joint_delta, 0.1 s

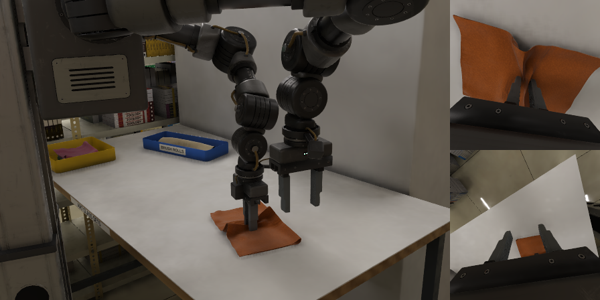R joints 95 31 -122 124 -62 -13 87, 402 -226 161, 1 0 -100, -100 -4 -1, 55. L joints 74 -6 -123 88 -58 -15 7, 385 2 14, 0 0 -100, 4 -100 0, 17. Torso joints 859. Base. Camera 22 -938 514, 29 91 -29, 95 -32 -4

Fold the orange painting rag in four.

R500500500499500501499500 L497500498497503499497495 B500500500
